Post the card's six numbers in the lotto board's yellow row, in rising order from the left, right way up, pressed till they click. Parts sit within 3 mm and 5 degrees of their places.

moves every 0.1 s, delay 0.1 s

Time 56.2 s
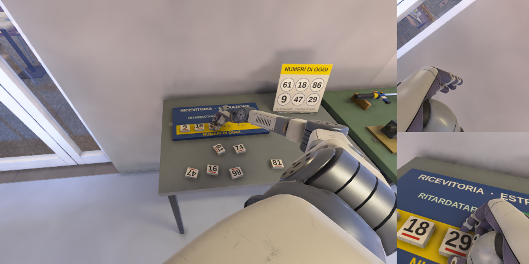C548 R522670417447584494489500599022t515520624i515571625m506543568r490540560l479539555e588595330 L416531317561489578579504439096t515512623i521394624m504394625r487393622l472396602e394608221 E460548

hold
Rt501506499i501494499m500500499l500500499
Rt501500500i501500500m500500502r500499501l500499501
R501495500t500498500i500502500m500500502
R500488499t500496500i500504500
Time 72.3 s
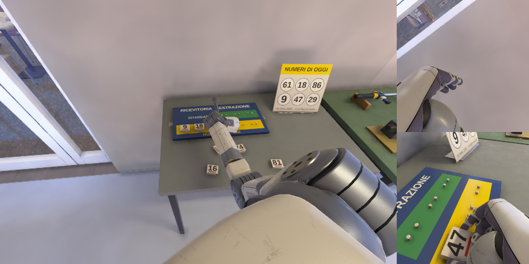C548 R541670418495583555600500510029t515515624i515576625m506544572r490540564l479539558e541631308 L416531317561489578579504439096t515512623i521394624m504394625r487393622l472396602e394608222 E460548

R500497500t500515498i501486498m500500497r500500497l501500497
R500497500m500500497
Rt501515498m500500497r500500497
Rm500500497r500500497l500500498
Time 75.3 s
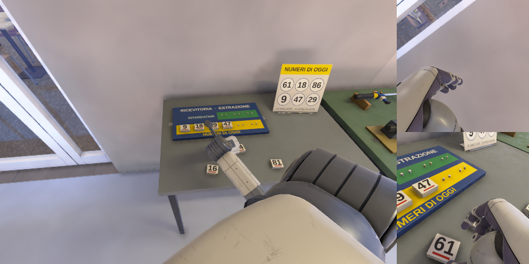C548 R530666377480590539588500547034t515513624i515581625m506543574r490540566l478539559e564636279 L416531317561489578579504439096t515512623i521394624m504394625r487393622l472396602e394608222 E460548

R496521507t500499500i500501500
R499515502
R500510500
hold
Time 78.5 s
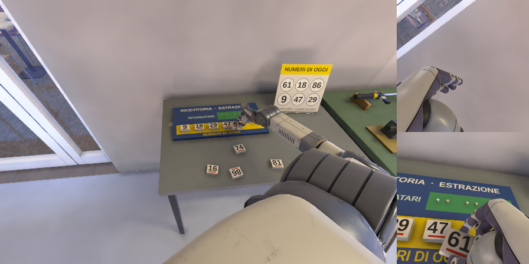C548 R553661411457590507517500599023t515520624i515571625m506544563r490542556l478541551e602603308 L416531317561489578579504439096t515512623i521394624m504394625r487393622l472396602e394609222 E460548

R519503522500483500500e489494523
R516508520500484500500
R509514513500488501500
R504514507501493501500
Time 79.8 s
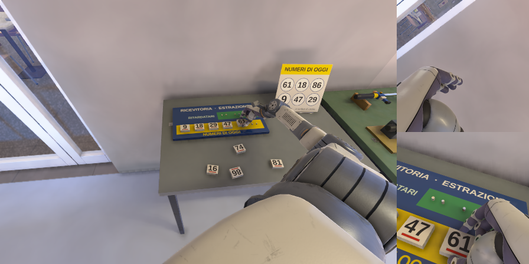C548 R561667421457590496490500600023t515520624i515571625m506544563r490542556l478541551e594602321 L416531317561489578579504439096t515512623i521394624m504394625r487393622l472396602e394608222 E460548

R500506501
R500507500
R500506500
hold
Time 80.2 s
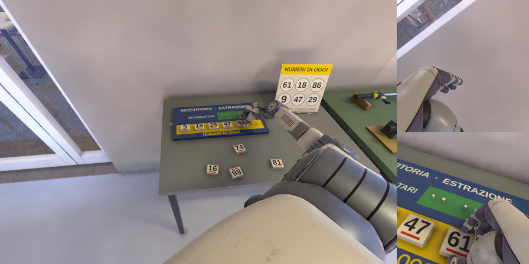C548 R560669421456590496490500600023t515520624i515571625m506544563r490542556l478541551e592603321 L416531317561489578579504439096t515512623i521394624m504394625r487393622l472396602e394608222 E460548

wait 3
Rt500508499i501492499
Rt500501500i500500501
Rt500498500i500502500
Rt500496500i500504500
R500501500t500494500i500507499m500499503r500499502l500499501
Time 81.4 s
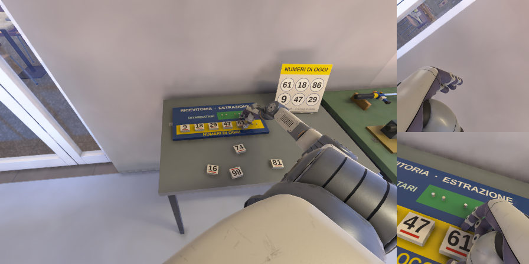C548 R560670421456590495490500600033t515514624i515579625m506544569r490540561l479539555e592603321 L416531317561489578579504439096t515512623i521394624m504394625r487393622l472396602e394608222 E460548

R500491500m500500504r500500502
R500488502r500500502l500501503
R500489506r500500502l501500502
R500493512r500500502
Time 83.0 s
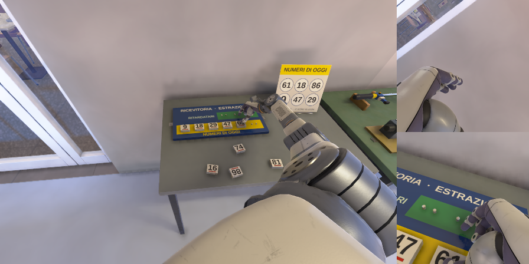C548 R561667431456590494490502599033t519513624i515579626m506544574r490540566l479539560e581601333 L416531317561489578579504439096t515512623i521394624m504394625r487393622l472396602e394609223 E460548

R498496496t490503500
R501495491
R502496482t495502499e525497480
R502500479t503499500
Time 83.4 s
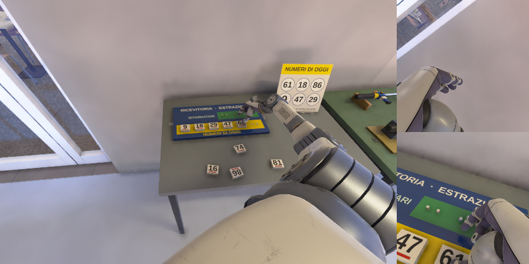C548 R560666426456590495490501600030t509517625i515579626m506544574r490540566l479539560e587602326 L416531317561489578579504439096t515512623i521394624m504394625r487393622l472396602e394608221 E460548

R502505483t506498500
R500510491
R499512497
R499510500
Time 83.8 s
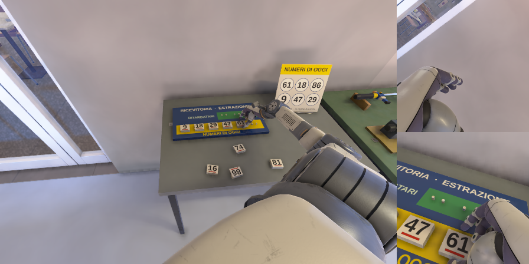C548 R561668421456590496490500600031t514515625i515579626m506544574r490540566l479539560e593602321 L416531317561489578579504439096t515512623i521394624m504394625r487393622l472396602e394608222 E460548

Rt501499500
hold
hold
hold
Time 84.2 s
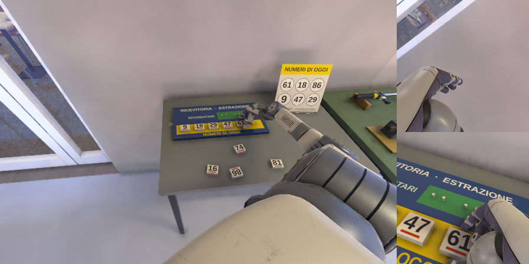C548 R560670421456590496490500600032t515515625i515579626m506544574r490540566l479539560e592603321 L416531317561489578579504439096t515512623i521394624m504394625r487393622l472396602e394608222 E460548

Rt500505500i500495500
hold
Rt500505500i500494500
R500500500t500505500i500495500
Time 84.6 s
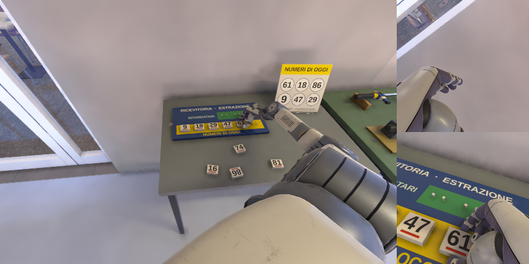C548 R561670421456590496490500600026t515518625i515575626m506544574r490540566l479539560e592603321 L416531317561489578579504439096t515512623i521394624m504394625r487393622l472396602e394608222 E460548

Rt500503499i500495499
Rt500508498i501490498m500500498r500501498l500500498
Rt501513497i502485496m500500497r500500497
Rt501514498m500500497l501500497
Ri502485497m500500497r500500497
R500498500t501514497m500500497r500500497l501501497
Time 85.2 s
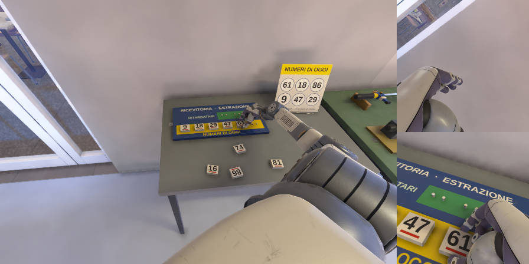C548 R560670421456590496490500600022t515521624i515572625m507544571r490540563l479539557e592603321 L416531317561489578579504439096t515512623i521394624m504394625r487393622l472396602e394608222 E460548

R500497500m500500497
R500497500m500500497r500500497l500500498
Rm500500497l500500498
hold
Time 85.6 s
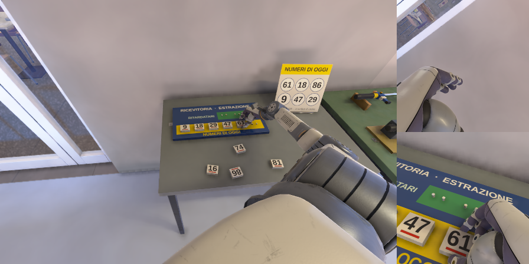C548 R560670421456590496490500600022t515521624i515572625m507544567r490540560l479540555e592603321 L416531317561489578579504439096t515512623i521394624m504394625r487393622l472396602e394608221 E460548

Rm500500497r500501498l500501498
hold
Rt501507499i501493499m500500499r500500499
Rt501500500i501500500m500500502r500499501l500499501
R500494499t500498500i500502500m500500502
R500486499500499500500t500496500i500504500
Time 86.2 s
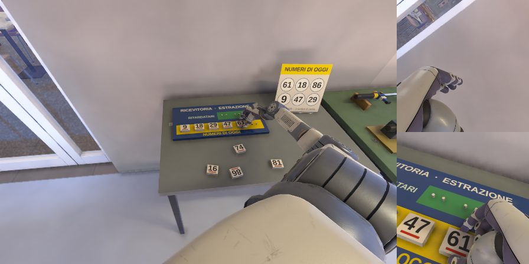C548 R560670421456590496490500600023t515520624i515572625m507544564r491540557l479541552e592603321 L416531317561489578579504439096t515512623i521394624m504394625r487393622l472396602e394608221 E460548

R499479494500495499500t500490500i500510500m500500502r500500502l500500502
R496479486500489498500t500486500i500514500m500500505l501500504
R494486479500483498500t500489500m500500506r500501504
R492492476500481498500m500500506r500500504l500500504
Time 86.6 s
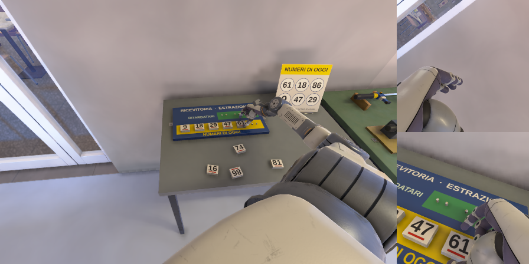C548 R560663418458590493483500599037t515511624i515583626m507544568r491540560l478540555e597599320 L416531317561489578579504439096t515512623i521394624m504394625r487393622l472396602e394608222 E460548

R492498475500480498500l500500502
R491501475500479498500l500500502
R491501475501479499500m500500501r499500502
R491501474501479499500
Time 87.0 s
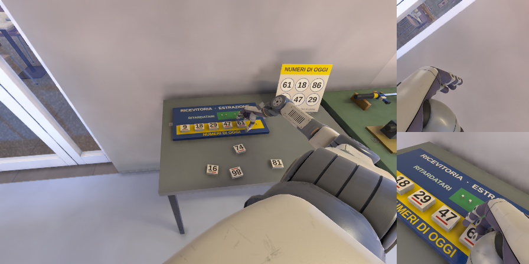C548 R557661408464592483457500590046t515505624i515588626m507544573r491540564l479539559e599598317 L416531317561489578579504439096t515512623i521394624m504394625r487393622l472396602e394608222 E460548

R492502474501480498500
R492501474501479498500r500501501
R492501474501480498500e504496499
R491501475501480499500e504496499
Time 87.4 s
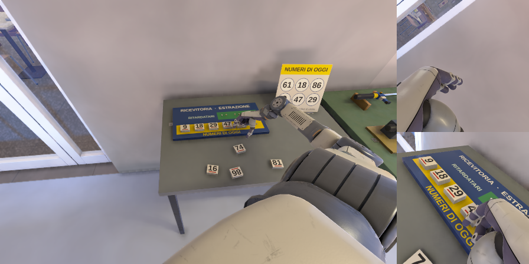C548 R554662397473593475433500574046t515505624i515588626m507544574r490540565l479539559e600599316 L416531317561489578579504439096t515512623i521394624m504394625r487393622l472396602e394608222 E460548

R491502474501480499500
R491501474501479499500
R492500474502479499500
R492501474502480499500
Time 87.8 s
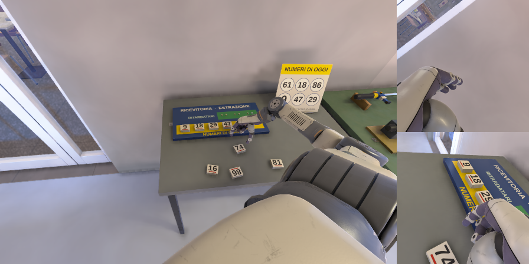C548 R551662386482594471415500552046t515505624i515588626m507544574r490540566l479539559e602597315 L416531317561489578579504439096t515512623i521394624m504394625r487393622l472396602e394608222 E460548

R491501474502480499500
R491501473502480499500
R491501474502480500500
R492501473501479500500
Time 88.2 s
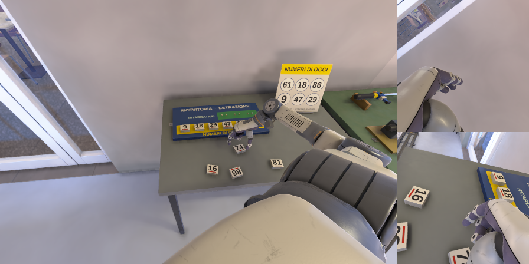C548 R548662376492595470403500526046t515505624i515588626m507544574r490540566l479539559e603597314 L416531317561489578579504439096t515512623i521394624m504394625r487393622l472396602e394608222 E460548

R491501473502479500500
R492501473502479500500
R492501474502481500500
R492500476501482500500
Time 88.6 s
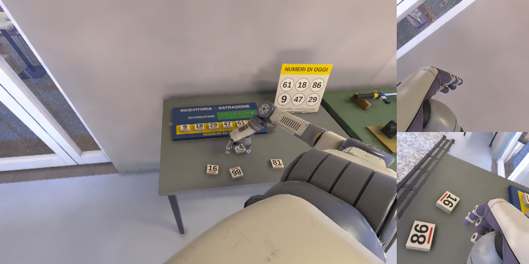C548 R545663365501596472400500496046t515505624i515588626m507544574r490540566l479539559e604596313 L416531317561489578579504439096t515512623i521394624m504394625r487393622l472396602e394608222 E460548

R493501479501485500500
R495501486501489500500
R498501491500493500500
hold
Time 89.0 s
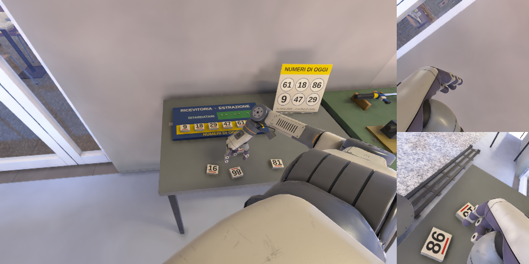C548 R542663357507597475403501475046t515505624i515588626m507544574r490540566l479539559e604596313 L416531317561489578579504439096t515512623i521394624m504394625r487393622l472396602e394608222 E460548

hold
hold
R502505494t500502500i500498500
R503511487t500507500i500493500m500500499r500500499l500500499e506499491
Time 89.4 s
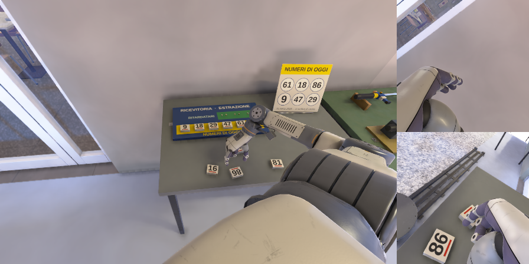C548 R542663356507596475404500473046t515505624i515588626m507544574r490540566l479539559e604596313 L416531317561489578579504439096t515512623i521394624m504394625r487393622l472396602e394608222 E460548

R504521484t500502500i500498500m499500500r500499500l500499500
R504526487t500508500i500493500m500500499r500500499l500500499
R502523492500500501500t500499500i500501500m500500501r500500501l500500501
R500516498t500499500
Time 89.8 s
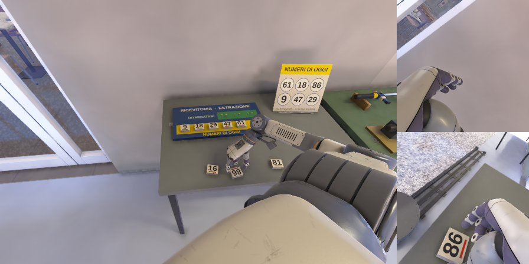C548 R544672350507596475404500473037t515511624i515582626m506544573r490540565l478539559e605598310 L416531317561489578579504439096t515512623i521394624m504394625r487393622l472396602e394608222 E460548

R500508501501500500500
Rt500499500
hold
hold
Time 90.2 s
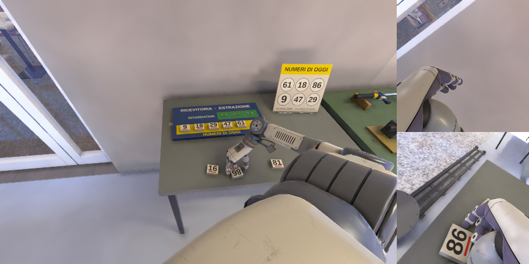C548 R544675350507597475404500473040t515509624i515585626m506544574r490540566l478539560e604600309 L416531317561489578579504439096t515512623i521394624m504394625r487393622l472396602e394608222 E460548

Rt500512500i500489500
Rt500504500i500496500r500500499l501500499
Rt500503500i500497500r500500499l501500500
Ri500498500
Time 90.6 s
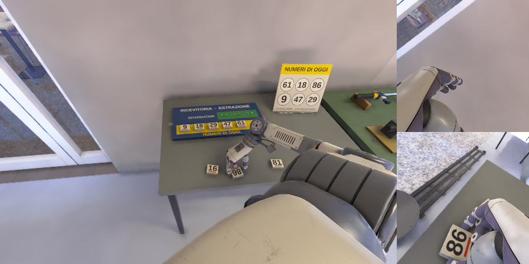C548 R544674350507597475404500473032t515515625i515579626m506544574r490540566l479539560e604600309 L416531317561489578579504439096t515512623i521394624m504394625r487393622l472396602e394608222 E460548

Rt501505499i501492499m500500499l500500499
R500498500t501511499i501486498m500500497r500500497l500500497
R500491500t500501500i500498500m499500500r500500501l500499500
R500483501500501500500t500506499i500494499m500500499r500501500l501500500
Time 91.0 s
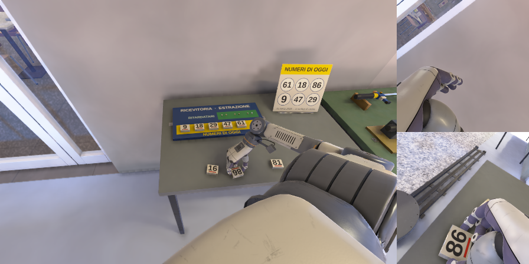C548 R544674350507597475404500473030t515515624i515576625m506544573r490540565l479539559e604600309 L416531317561489578579504439096t515512623i521394624m504394625r487393622l472396602e394608222 E460548

R502472504500505500500t501512498i501489498m500500497r500501498l500501498
R504466507499510500500t501515498i502486498r500500497l501500497
R507473511499515500500m500500497r500500497l500500497
R508485514500518500500t500515498i501485497m500500497r500500497l500500498
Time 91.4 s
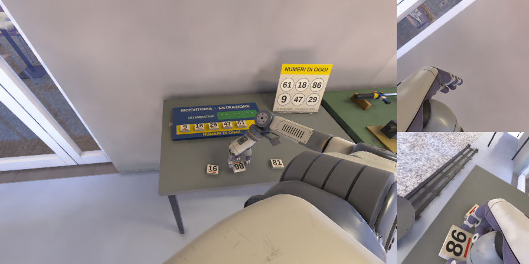C548 R545663352505597474402500482029t515516624i516575625m506544570r490540563l479539556e608595308 L416531317561489578579504439096t515512623i521394624m504394625r487393622l472396602e394608222 E460548

R508495515500519500500i501485497m500500497l500500498
R508499515500520500500t501515498m500500497r500500497l501501498
R509501515500520500500
R509501515500520500500m500500497r500501497l500501498e504500489
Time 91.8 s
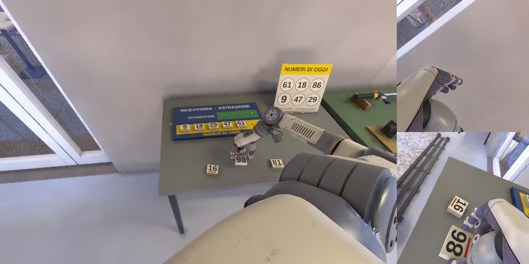C548 R547660357499597474400500505029t515516624i515575625m506544567r490540560l479540554e611594304 L416531317561489578579504439096t515512623i521394624m504394625r487393622l472396602e394608222 E460548

R509500515500520500500
R508500515500520500500
R508500515500520500500m500501498r499501499l500501499
R508500515501519500500
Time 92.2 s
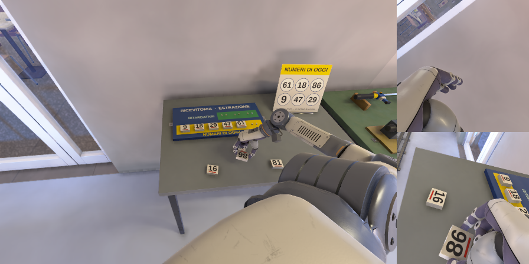C548 R551661364490596475407500536029t515516624i515575625m506544564r490541557l479541552e612595299 L416531317561489578579504439096t515512623i521394624m504394625r487393622l472396602e394609222 E460548

R508500515501520500500
R508500514500520500500r500501499
R509500514500520500500
R508500514500519500500
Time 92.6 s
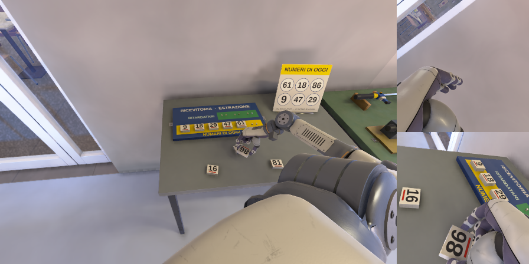C548 R554661370484596479421500561029t515516624i515575625m506545563r490542556l478542551e613596295 L416531317561489578579504439096t515512623i521394624m504394625r487393622l472396602e394609222 E460548

R508500515500520499500
R508500515500520499500e504496496
R508500515501520500500e503497497
R508500514501519500500
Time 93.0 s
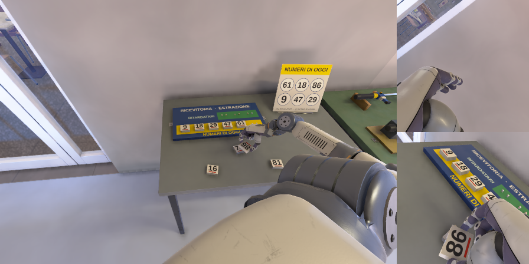C548 R557661376479596484440500580029t515516624i515575625m506545563r490543556l478542551e614595293 L416531317561489578579504439096t515512623i521394624m504394625r487393622l472396602e394608222 E460548

R508500514500520500500
R508500514500520500500
R507500514500520500500
R507500514500520500500
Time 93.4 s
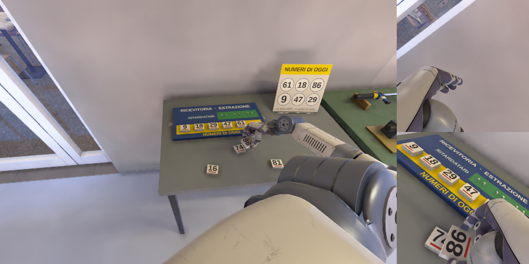C548 R560661383475596491465500594029t515516624i515575625m506545563r490543556l478542551e614595292 L416531317561489578579504439096t515512623i521394624m504394625r487393622l472396602e394608222 E460548

R507500514500520500500
R508500514500520500500
R508500514500520500500
R507500514500520500500
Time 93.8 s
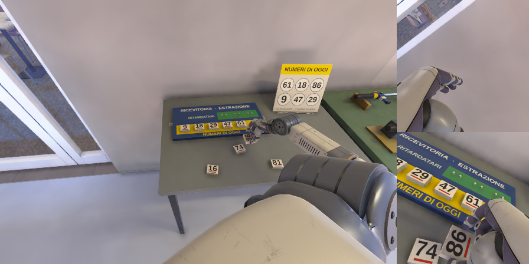C548 R563661389474596498492500600029t515516624i515575625m506545563r490543556l478542551e611600291 L416531317561489578579504439096t515512623i521394624m504394625r487393622l472396602e394608222 E460548

R507500515500520499500
R507500514500520499500
R507500514500520500500
R507500514500520500500
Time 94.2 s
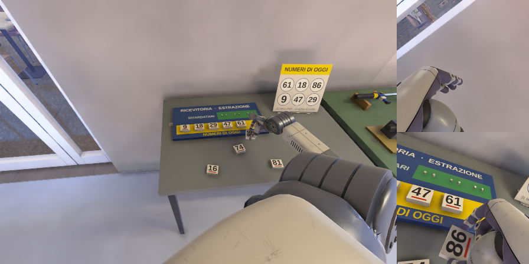C548 R566661394474597504516500599029t515516624i515575625m506545563r490543556l478542551e605608291 L416531317561489578579504439096t515512623i521394624m504394625r487393622l472396602e394608222 E460548

R507500515500520500500
R507501514500520499500
R507501514500520499500
R506500514500520500500
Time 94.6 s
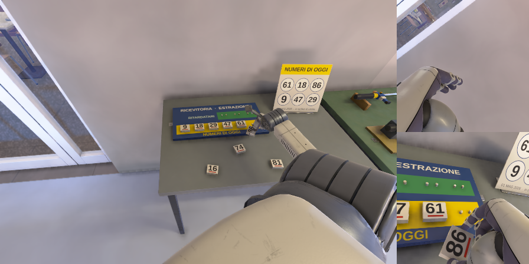C548 R569661401477597512546500589029t515516624i515575625m506545563r490543556l478542551e597615293 L416531317561489578579504439096t515512623i521394624m504394625r487393622l472396602e394608222 E460548

R506500515500520500500
R506500514500519500500e482507517
R507500514500519499500
R507500515500519499500
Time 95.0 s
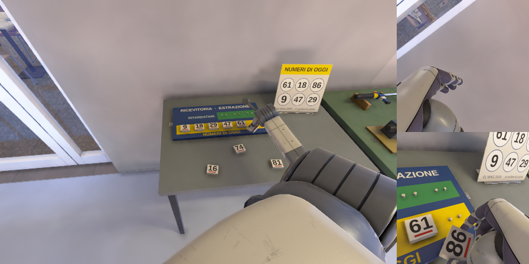C548 R572661407481596518569500573029t515516624i515575625m506545563r490543556l478542551e589620299 L416531317561489578579504439096t515512623i521394624m504394625r487393622l472396602e394608222 E460548

R507500515500520500500
R506500515500520500500
R506500514500520500500
R506500514500520500500
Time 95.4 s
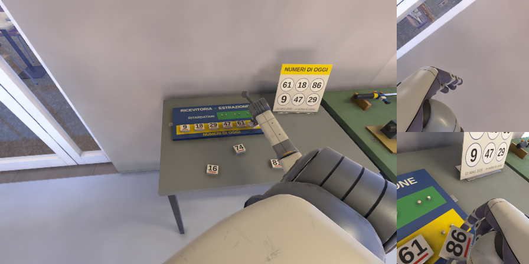C548 R575661413486596522586500551029t515516624i515575625m506545563r490543556l478542551e581622307 L416531317561489578579504439096t515512623i521394624m504394625r487393622l472396602e394608222 E460548

R506500515500520499500
R507501515500520499500
R506504515500519500500
R505509513500517500500
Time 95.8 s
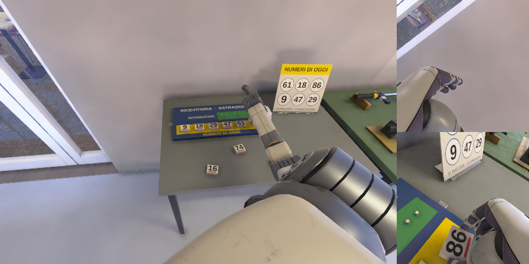C548 R578661419493597525597500525029t515516624i515575625m506545563r490543556l478542551e571621317 L416531317561489578579504439096t515512623i521394624m504394625r487393622l472396602e394608222 E460548

R504513509500511500500
R502515504500506499500
R501511501
R500505500500501500500
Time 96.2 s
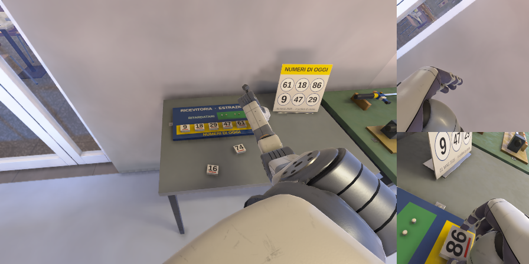C548 R579666422497597526599500511029t515516624i515575625m506545563r490543556l478542551e565618323 L416531317561489578579504439096t515512623i521394624m504394625r487393622l472396602e394608222 E460548

hold
hold
R500501499500501500500
R501502499
R501504499
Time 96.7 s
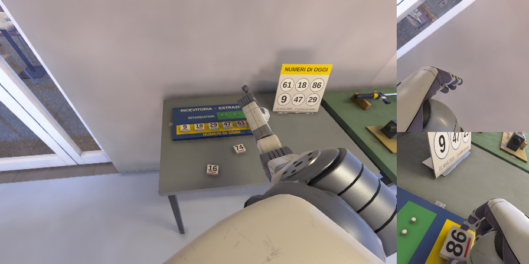C548 R579667422497597526600500510029t515516624i515575625m506545563r490543556l478542551e564618324 L416531317561489578579504439096t515512623i521394624m504394625r487393622l472396602e394608222 E460548

R500505500
R500507500
R500507500
Rt503515498
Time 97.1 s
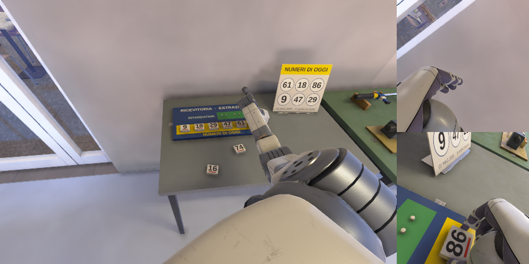C548 R579669422497597526600500509029t515516624i515575625m506545563r490543556l478542551e563618324 L416531317561489578579504439096t515512623i521394624m504394625r487393622l472396602e394608222 E460548

hold
hold
R500501500
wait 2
Rt500512499i501489499
